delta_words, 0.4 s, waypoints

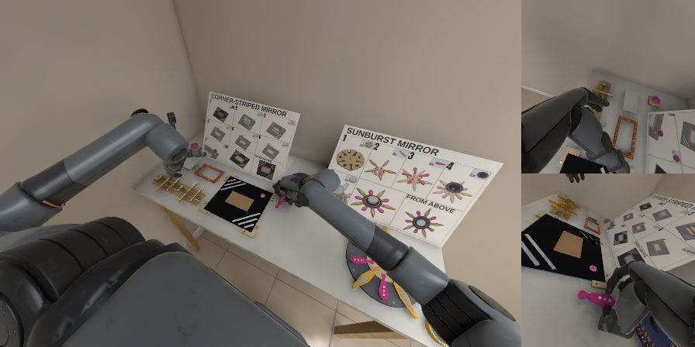R 91 599 413, -12 99 1, -59 -8 80, 9, tips 17 28 108, 25 62 110, 6 44 68, -13 40 60. L -255 448 469, 32 71 63, 89 -45 6, 96, tips 17 13 122, 29 -106 123, 6 -107 125, -18 -107 121. Base. Camera 612, 0 74 67, 100 0 0

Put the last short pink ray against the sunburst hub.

R right 29 up 58 near 26 cw 8 tipright 1 close 9t501503499i500496498m500500499r500501500 L right 0t500500500i500500500m500500500 B500500500
